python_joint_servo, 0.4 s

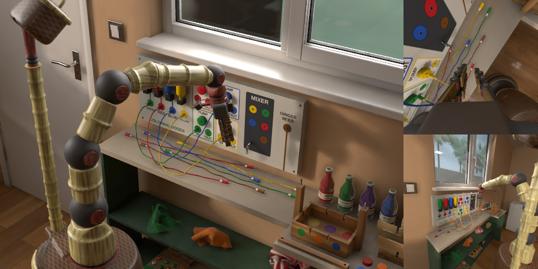R joints -6 0 24 82 -5 62 43, 627 39 209, 21 -6 -98, -57 -82 -7, 20. Torso joints 16. Base. Camera -512 -1530 1346, 47 73 -50, 84 -54 0
arm.servo_j([-0.099, -0.001, 0.420, 1.434, -0.087, 1.084, 0.742])
arm.gripper.move(0.020)
torso.move(0.016)
base.move(0.000, 0.000, 0.000)

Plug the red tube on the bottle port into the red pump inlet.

arm.servo_j([0.039, 0.120, 0.441, 1.382, -0.055, 1.087, 0.827])
